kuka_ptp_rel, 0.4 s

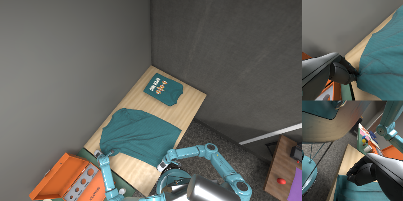R joints 60 -1 -85 95 72 -65 -32, 254 156 53, 0 1 -100, -52 85 1, 0, tips 15 44 123, 23 52 126, 4 50 125. L joints 2 53 16 87 28 -68 45, 423 639 47, 0 0 -100, -61 -79 0, 0, tips 11 -44 124, 23 -51 126, 4 -48 125. Torso joints 290. Base. Camera 246 220 1385, 42 -4 -91, -14 -99 -2

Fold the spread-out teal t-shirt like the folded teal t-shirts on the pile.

R: PTP_REL {A1 0.39, A2 -0.71, A3 -0.12, A4 -0.88, A5 1.13, A6 -0.65, A7 -1.92}
L: PTP_REL {A1 -0.11, A2 0.09, A3 0.17, A4 0.08, A5 0.13, A6 -0.09, A7 -0.06}
